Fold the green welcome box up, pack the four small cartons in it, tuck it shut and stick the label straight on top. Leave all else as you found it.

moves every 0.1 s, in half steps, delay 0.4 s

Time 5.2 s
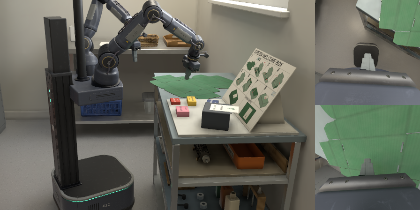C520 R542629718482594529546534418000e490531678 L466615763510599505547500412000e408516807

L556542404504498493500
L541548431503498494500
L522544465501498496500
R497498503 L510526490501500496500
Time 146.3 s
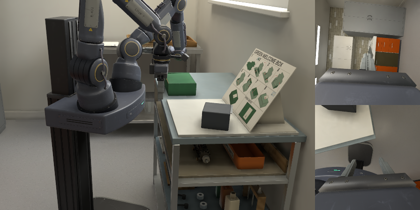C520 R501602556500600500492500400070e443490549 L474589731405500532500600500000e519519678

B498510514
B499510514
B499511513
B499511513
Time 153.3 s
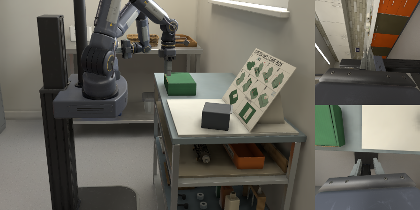C520 R513603646500600499520499402036e455497615 L429596745413509452508600504000e472522737

R552504593501508499500 L619500415500428497500e492492500
R540502571501506499500 L628498426499426501500
R521500539 L633498439496426504500
L637498451494426506500
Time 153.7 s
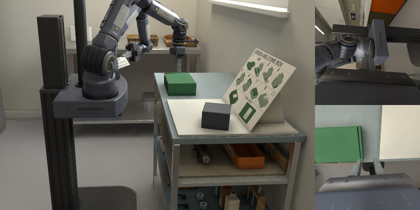C520 R527605672499600499511499401036e465511633 L451599722449515415510599512000e472521736

L638500465492426506500
L642504478490426507500
L636516491490430507500
L627530500490430507500
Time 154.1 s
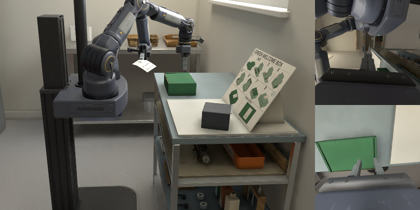C520 R534606685500600499507499400036e473523642 L479599707498513401501599513000e472520735

L586544505493448504500
L543548505497468503500
R499498499 L516532504500484503500
hold
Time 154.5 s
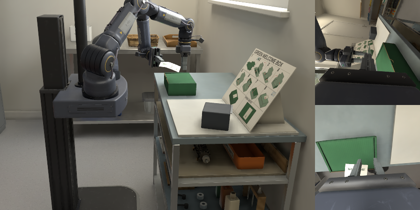C520 R534606685500600500507500400036e473523642 L509602703548507413492600504000e474521734

L497500497500498500500
hold
hold
hold
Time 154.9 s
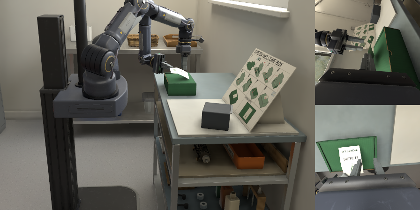C520 R534606685500600500507500400036e473522642 L519610705565506424489599499000e479528737

L500516497500500503500
L500534497500500506500
L500540497500500506500
L499536499500498506500
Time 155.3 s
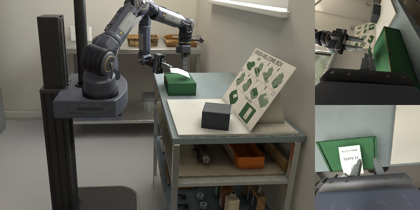C520 R534606685500600500507500400036e473523642 L519610705565506425489599499000e479529737

L499522499
hold
hold
hold
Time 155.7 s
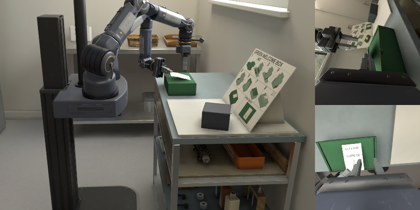C520 R534606685500600500507500400036e473523642 L519617704565508425486599499000e482533738

hold
hold
L498498496
hold
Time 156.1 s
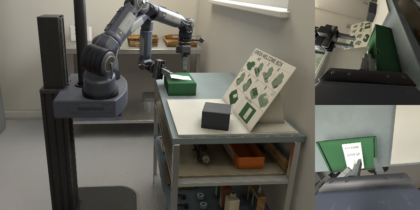C520 R534606685500600500507500400036e473523642 L519619705566509425485599498000e483536739

L497496497
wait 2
R506514522 L497500500500502500500
R514530549 L496500504
R520544563 L497500506500502500500e504502496
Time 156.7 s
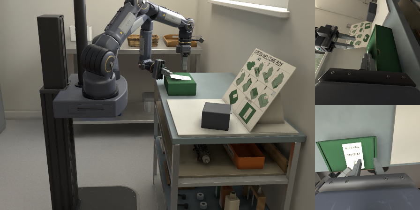C520 R534606685500600500507500400036e473523642 L519619704566509425485599499000e483536739

R520546560501498499500
R515550542
R508550521
R503538506
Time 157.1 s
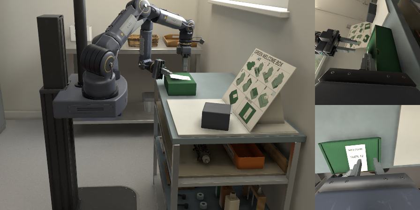C520 R536609690500600500507500400036e476529645 L519619705565509424485599499000e483536739

R500524500
R499508499
hold
hold
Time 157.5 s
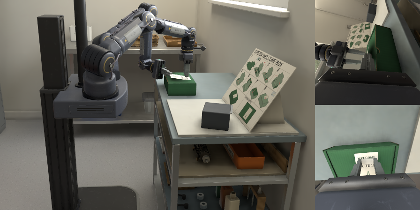C520 R539620700500600500508500400036e481543650 L519619705565509424485599499000e483536738

L497498497500500500510
L499498499500500500509
hold
hold
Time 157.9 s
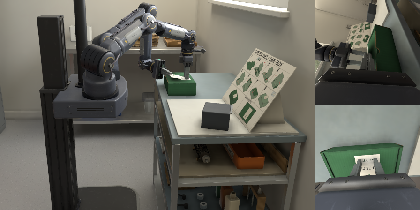C520 R540623701500600500508500400036e482545650 L519619705565509424485599499000e483536738

hold
hold
L497496500
L492494506
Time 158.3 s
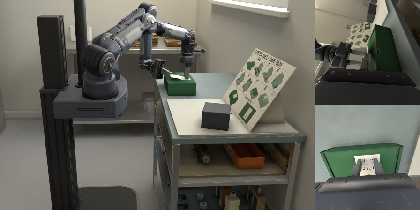C520 R540623701500600500508500400036e482545650 L519619705565509424484599499000e483536738

L485492513
L477492525
L468486536501500501497
L464474549
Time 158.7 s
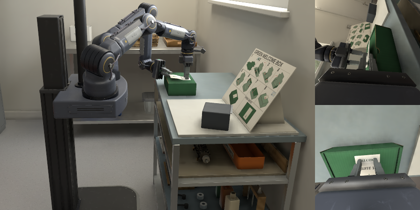C520 R540623701500600500508500400036e482545650 L519619705565509424484599499008e483536738

R498500493 L465462563500500500500
R497488494 L471452571
R477482495 L478450564500500500504
R448484494500500500500 L480454556500500500508e459476514
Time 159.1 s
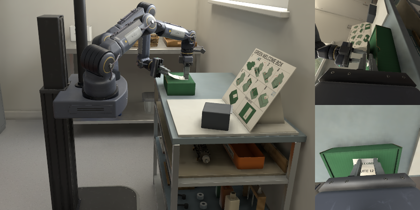C520 R539623701500600500508500400035e482545650 L515617710565509424484599499008e480534740

R425494492 L485468536e468486514
R422502492e441456510 L493486516e487498507
R442512494
R472520495
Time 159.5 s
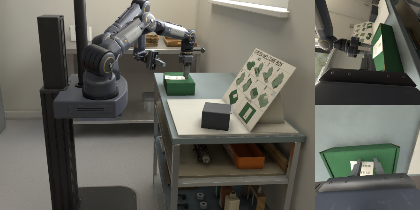C520 R538621700500600500508500400036e480542650 L509608725565510424484599499000e472528742

R490520496
hold
hold
hold
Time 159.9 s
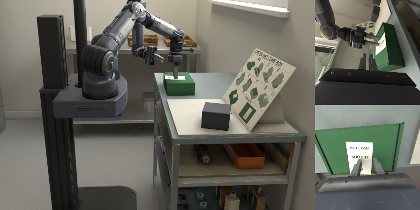C520 R523622699500600500508500400036e469532652 L507604730565510424484599499007e468526744

hold
hold
hold
R500496497 L499498499501500499529
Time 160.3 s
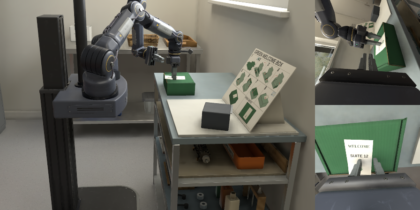C520 R522623699501600501508501400035e468532652 L507604730565510424484599499007e468526744

R507486498
R534486499
R555494500
R542510499
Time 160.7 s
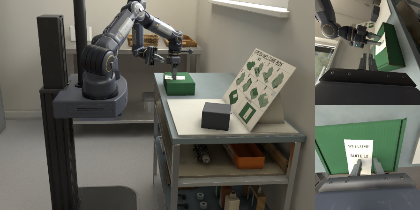C520 R522623699501600501508501400036e468532652 L507604730565510424484599499007e468526744

R517518500 L497498497
R500512500
R499504499
R498480496
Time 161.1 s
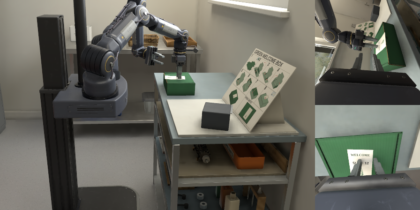C520 R531622700500600500507500400036e473536651 L507604730565510424484599499035e468526744

R497450489
R495430468
R490430444
R490436432
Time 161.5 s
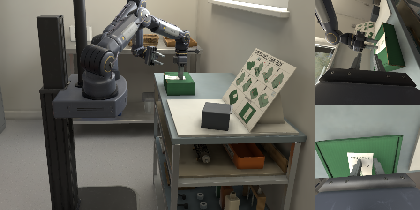C520 R532623700500600500508500400036e475538651 L507604730565510424484599499036e468526744

R490444432
R493452441e479454469
R494460451e482468478
R494478472
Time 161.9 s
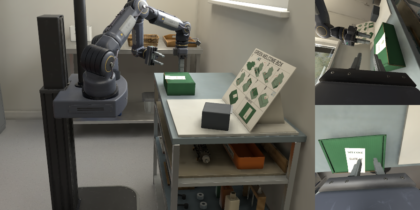C520 R531609691500600500508500400036e472528646 L507604730565510424484599499036e468526744

R497492489
hold
hold
hold
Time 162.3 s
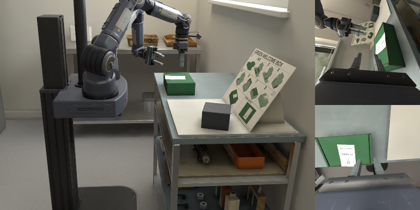C520 R530599680500600500508500400036e468516639 L507604730565510424484599499036e468526744

B500500501
B499497508
B496491520
B494484534
L497496494500500500500 B492478547
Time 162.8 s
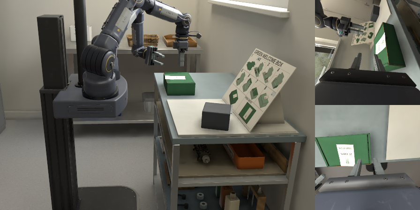C520 R530599680500600500508500400036e467516638 L507604730565510424484599499036e468526744

B491474557
B490470566
B490468571
B489467572
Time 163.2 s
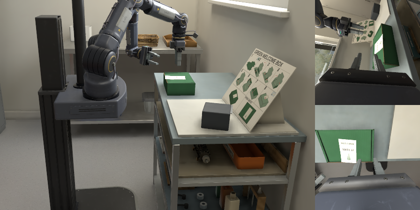C520 R524599683500600500515500401036e466516637 L498604732570510429484599498036e460526743

R500498497 B489468571
B490470566
B491473560
B493479548
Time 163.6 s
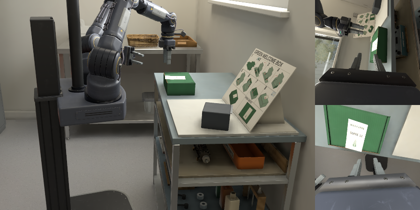C520 R509599690500600500535500406036e462516633 L474604732583510445485599495036e436526736

B494484537
B496489524
B498495511
hold
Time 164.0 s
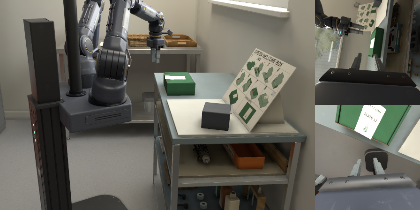C520 R494599694500600500553500415036e458516629 L451604728592510462486599492036e412526724

hold
hold
hold
R532510484507480496500 L532508478502494504476
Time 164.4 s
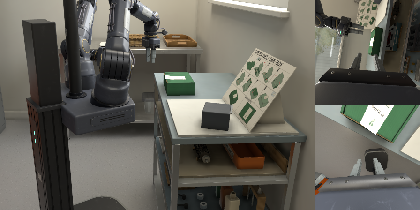C520 R489599694500600500558500418036e457516627 L444604726594510468487599491036e404526718

R567522473514460491500 L566522463502486510500
R591530465521448487500 L592530450505478515500
R593534467522442485500 L598534444508474521500
R585536468524438484500 L599536439509474520500
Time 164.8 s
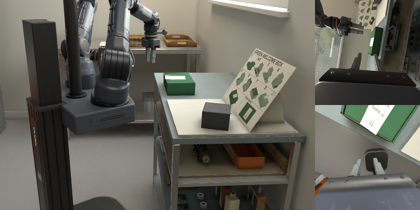C520 R490599695500600501559500419036e457516627 L445604726594510469487599491036e404526718

R571536474522438485500 L600534441512480517500e560494480
R553534482521438487500 L600532444512484514500e572502480
R541534486520438488500 L602530445513486512500e579508478
R525532491514450491500 L603528449512488511500e581512472
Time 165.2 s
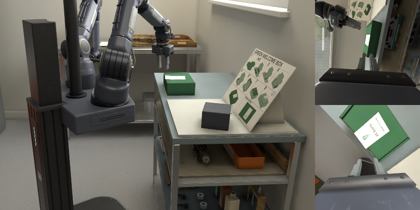C520 R509607688507598517587503450036e468511621 L465611715596522485476597492012e410521714

R510528496510466496500 L602524456507490510500e581512467
R500518497506480497500 L588516471504492507500
L563506488504494504500
L534500496
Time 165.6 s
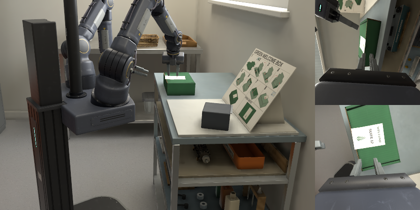C520 R521615684503594534600499494036e487510612 L488619703594533499467594497012e425521709

R499498499 L510498498500498500500
hold
hold
hold
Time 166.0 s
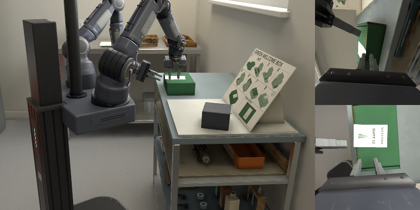C520 R521618684500593538600497506036e494512609 L505622698593537505463593498012e439523703

hold
hold
L497498500
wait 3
R500510497 L510500498
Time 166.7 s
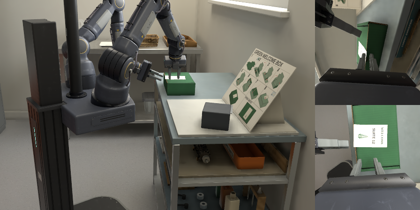C520 R521618684501593538600497506036e494512610 L506622698593537505463593498012e440523702

R501522499500498500500 L520502499
R501524499 L523504499
R500518497 L517502500
R497510497 L514498500
L510498498
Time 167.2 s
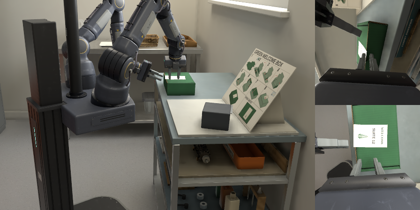C520 R521619684501593538600497506036e494512610 L506622699593537505463593498012e440523702

L504496498
L501490499
L501486499
L504486498
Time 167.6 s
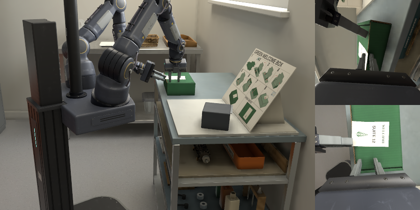C520 R522623685500592538600497507036e496514611 L511623699593537505463593498012e442524702

L504488498
L504486498
R497506497 L507490498
L510494498
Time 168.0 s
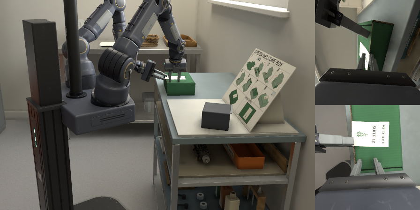C520 R522623685501592538600497507036e496514611 L511621699593537505463593498012e441523701

L513496498
L513500498
hold
hold
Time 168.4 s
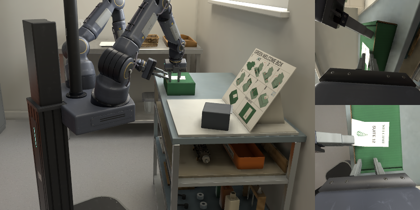C520 R522623685501592538600497507036e496514611 L512619699592538505462593498012e440521700

L499498499
hold
hold
L506498500
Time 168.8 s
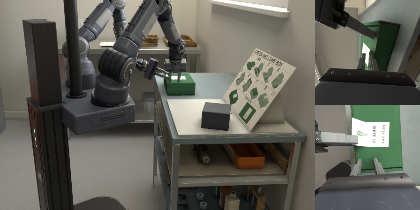C520 R522623685501592538600497507036e496514611 L515619699593537505463593498012e441522700

L510500501
hold
L501498499
hold
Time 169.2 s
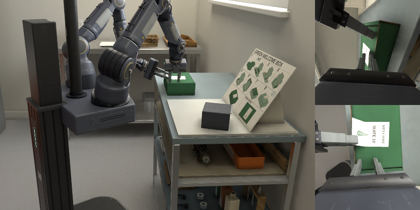C520 R522623685501592538600497507036e496514611 L515619699593537505463593498012e441521700

hold
L499498499500498500488
hold
hold
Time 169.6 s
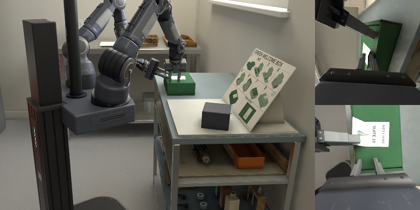C520 R522623685501592538600497507036e496514611 L516619699593537505463593498012e442522700

hold
hold
hold
hold
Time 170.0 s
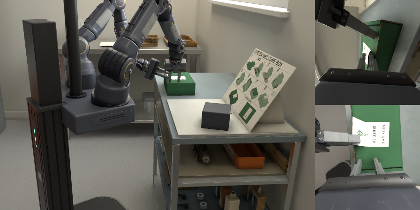C520 R522623685501592538600497507036e496514611 L516619699593537506463593497006e442522700

L503494497
L504486498
L508478497
L513472498
